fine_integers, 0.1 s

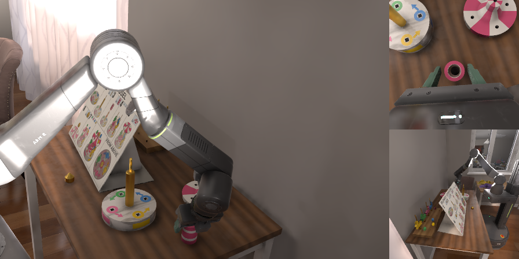R 560 -218 847, 19 46 -87, 92 -39 0, 65. Base. Camera -57 -792 1570, 64 62 -45, 73 -68 10
55985,-21810,84679,-23185,-15407,-6202,6531,0,0,0

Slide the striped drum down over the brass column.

55984,-21797,84698,-23230,-15451,-6162,2531,0,-1,0
